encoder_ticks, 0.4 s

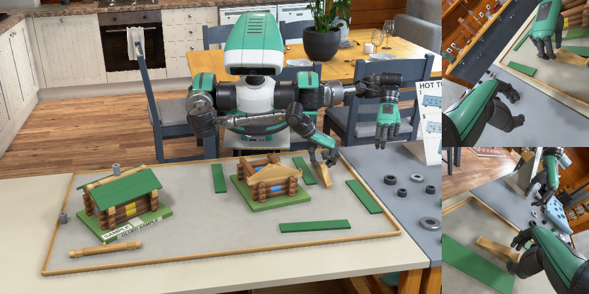R joints 109 -5 -77 73 103 -69 -28, 456 237 878, 0 0 -100, -23 97 0, 30, tips 15 25 124, 24 70 125, 6 70 125, -10 40 66, -22 40 59. L joints 116 120 -71 127 104 -75 -4, 381 439 923, -1 1 -100, -98 20 1, 32, tips 15 -23 124, 24 -70 125, 7 -70 125, -10 -40 66, -21 -39 59. Torso joints 102. Base. Camera 1920 70 1627, -90 -11 -42, -10 99 -4
3294,1995,1168,2875,3218,1268,1734,30,15,25,124,24,70,125,6,70,125,-10,40,66,-22,40,59,3364,3418,1237,3489,3236,1195,2007,32,15,-23,124,24,-70,125,7,-70,125,-10,-40,66,-21,-39,59,102,0,0,2048

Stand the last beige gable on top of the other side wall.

3315,2007,1116,2881,3262,1312,1721,19,15,32,124,24,64,125,7,64,125,-10,40,65,-21,40,58,3365,3417,1238,3488,3236,1194,2008,32,15,-23,124,24,-70,125,7,-70,125,-10,-40,66,-21,-39,59,102,0,0,2048
